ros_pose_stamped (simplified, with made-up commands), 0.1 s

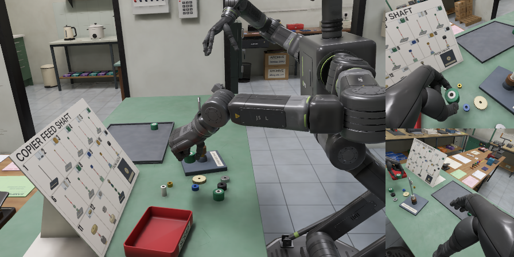R 374 -192 338, -16 39 -91, 92 39 0, 96, tips 15 -12 123, 21 106 124, 4 106 125, -13 107 122, -28 104 102. L 471 325 128, -5 -42 -91, -99 13 0, 15, tips 14 -26 124, 15 -67 125, 6 -45 63, -10 -43 56, -22 -42 51. Base. Camera 364 1199 540, 10 -93 -35, -99 -8 -6
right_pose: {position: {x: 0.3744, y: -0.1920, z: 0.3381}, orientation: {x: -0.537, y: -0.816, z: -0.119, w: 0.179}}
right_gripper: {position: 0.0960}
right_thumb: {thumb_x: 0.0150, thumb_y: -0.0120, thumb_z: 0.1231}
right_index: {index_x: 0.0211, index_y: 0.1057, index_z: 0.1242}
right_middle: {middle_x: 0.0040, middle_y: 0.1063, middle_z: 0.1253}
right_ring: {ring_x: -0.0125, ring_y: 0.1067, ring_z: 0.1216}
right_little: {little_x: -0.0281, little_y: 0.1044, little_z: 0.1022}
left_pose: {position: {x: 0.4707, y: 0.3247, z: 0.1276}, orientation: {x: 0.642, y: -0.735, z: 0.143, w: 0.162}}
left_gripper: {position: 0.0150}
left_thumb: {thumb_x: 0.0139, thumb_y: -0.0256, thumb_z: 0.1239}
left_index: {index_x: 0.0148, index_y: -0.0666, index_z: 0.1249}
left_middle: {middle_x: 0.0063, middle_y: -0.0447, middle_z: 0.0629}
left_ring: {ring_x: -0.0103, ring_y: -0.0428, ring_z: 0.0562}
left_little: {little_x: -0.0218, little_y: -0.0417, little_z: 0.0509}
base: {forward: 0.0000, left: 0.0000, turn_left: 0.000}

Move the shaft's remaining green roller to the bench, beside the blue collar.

right_pose: {position: {x: 0.3746, y: -0.1921, z: 0.3380}, orientation: {x: -0.537, y: -0.816, z: -0.119, w: 0.178}}
left_pose: {position: {x: 0.4723, y: 0.3436, z: 0.0711}, orientation: {x: 0.643, y: -0.735, z: 0.143, w: 0.161}}
left_gripper: {position: 0.0000}
left_thumb: {thumb_x: 0.0150, thumb_y: -0.0387, thumb_z: 0.1209}
left_index: {index_x: 0.0168, index_y: -0.0528, index_z: 0.1209}
left_middle: {middle_x: 0.0063, middle_y: -0.0447, middle_z: 0.0628}
left_ring: {ring_x: -0.0104, ring_y: -0.0431, ring_z: 0.0560}
left_little: {little_x: -0.0212, little_y: -0.0411, little_z: 0.0511}
base: {forward: 0.0000, left: 0.0001, turn_left: 0.000}
